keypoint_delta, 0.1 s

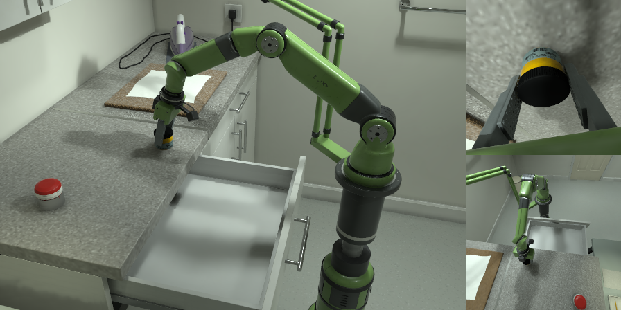R -204 667 1120, -26 96 8, -30 0 -95, 53. Camera 844, 0 54 84, 100 0 0

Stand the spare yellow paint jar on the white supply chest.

R500500500497500491503500509
